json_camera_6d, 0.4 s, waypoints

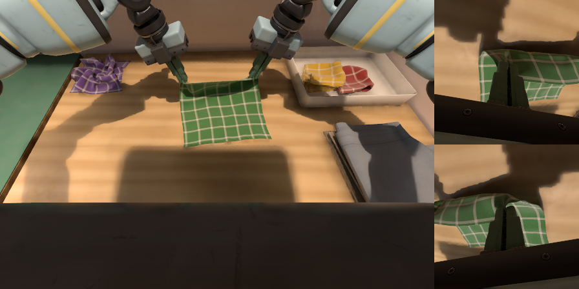R 107 -203 468, -31 46 83, 95 10 30, 2. L -99 -192 469, 30 46 84, 95 -18 -24, 2. Base. Head 0 62. Camera 1218, 0 -47 -88
{"right": {"position": [0.107, -0.203, 0.468], "rotation": [-0.053, -0.881, 0.470, 0.948, 0.103, 0.301], "gripper": 0.002}, "left": {"position": [-0.099, -0.192, 0.469], "rotation": [-0.044, -0.871, 0.490, 0.954, -0.183, -0.238], "gripper": 0.002}, "base": [0.000, 0.000, 0.000], "head": [0.000, 1.080]}

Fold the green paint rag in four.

{"right": {"position": [0.117, -0.165, 0.456], "rotation": [-0.092, -0.918, 0.385, 0.945, 0.042, 0.326], "gripper": 0.000}, "left": {"position": [-0.090, -0.148, 0.451], "rotation": [-0.083, -0.909, 0.409, 0.954, -0.191, -0.232], "gripper": 0.000}, "base": [0.000, 0.000, 0.000], "head": [-0.001, 1.080]}
